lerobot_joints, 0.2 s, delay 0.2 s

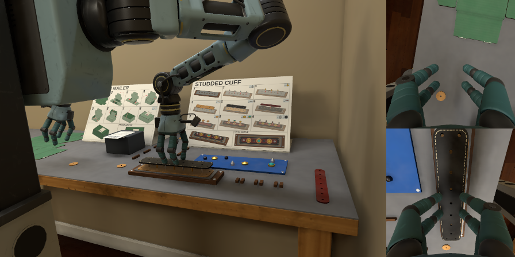R joints 91 56 -122 134 -112 68 86, 307 -177 53, 0 1 -100, -100 6 0, 30, tips 19 -22 131, 19 24 131, -19 24 132, -19 -22 131. L joints 83 71 -105 129 -114 93 68, 344 323 92, -4 34 -94, 99 12 0, 43, tips 19 30 131, 19 -30 131, -19 -30 131, -19 30 131. Torso joints 722. Base. Camera -368 -504 293, 91 35 -20, 35 -94 -6
{"right_j1.pos": 90.8, "right_j2.pos": 56.3, "right_j3.pos": -121.6, "right_j4.pos": 134.5, "right_j5.pos": -112.5, "right_j6.pos": 67.8, "right_j7.pos": 85.6, "right_grip.pos": 27, "right_thumb_x.pos": 18.6, "right_thumb_y.pos": -22.3, "right_thumb_z.pos": 131.0, "right_index_x.pos": 18.6, "right_index_y.pos": 24.1, "right_index_z.pos": 131.3, "right_middle_x.pos": -18.6, "right_middle_y.pos": 23.9, "right_middle_z.pos": 131.5, "right_ring_x.pos": -18.6, "right_ring_y.pos": -22.4, "right_ring_z.pos": 131.1, "left_j1.pos": 82.8, "left_j2.pos": 70.9, "left_j3.pos": -105.1, "left_j4.pos": 128.7, "left_j5.pos": -113.7, "left_j6.pos": 93.3, "left_j7.pos": 67.8, "left_grip.pos": 38, "left_thumb_x.pos": 18.6, "left_thumb_y.pos": 29.6, "left_thumb_z.pos": 130.8, "left_index_x.pos": 18.6, "left_index_y.pos": -29.6, "left_index_z.pos": 131.1, "left_middle_x.pos": -18.6, "left_middle_y.pos": -29.6, "left_middle_z.pos": 131.1, "left_ring_x.pos": -18.6, "left_ring_y.pos": 29.8, "left_ring_z.pos": 130.8, "t1.pos": 721.8, "forward.pos": 0.0, "left.pos": 0.0, "turn_left.pos": 0.0}

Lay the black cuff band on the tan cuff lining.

{"right_j1.pos": 90.0, "right_j2.pos": 55.5, "right_j3.pos": -121.8, "right_j4.pos": 134.1, "right_j5.pos": -112.9, "right_j6.pos": 67.9, "right_j7.pos": 86.3, "right_grip.pos": 14, "right_thumb_x.pos": 18.6, "right_thumb_y.pos": -12.1, "right_thumb_z.pos": 127.7, "right_index_x.pos": 18.6, "right_index_y.pos": 9.2, "right_index_z.pos": 126.5, "right_middle_x.pos": -18.6, "right_middle_y.pos": 8.0, "right_middle_z.pos": 126.6, "right_ring_x.pos": -18.6, "right_ring_y.pos": -8.4, "right_ring_z.pos": 126.4, "left_j1.pos": 82.8, "left_j2.pos": 70.9, "left_j3.pos": -105.2, "left_j4.pos": 128.8, "left_j5.pos": -113.7, "left_j6.pos": 93.3, "left_j7.pos": 67.8, "left_grip.pos": 39, "left_thumb_x.pos": 18.6, "left_thumb_y.pos": 30.4, "left_thumb_z.pos": 130.8, "left_index_x.pos": 18.6, "left_index_y.pos": -30.0, "left_index_z.pos": 131.1, "left_middle_x.pos": -18.6, "left_middle_y.pos": -29.9, "left_middle_z.pos": 131.2, "left_ring_x.pos": -18.6, "left_ring_y.pos": 30.4, "left_ring_z.pos": 130.8, "t1.pos": 721.8, "forward.pos": 0.0, "left.pos": 0.0, "turn_left.pos": 0.0}
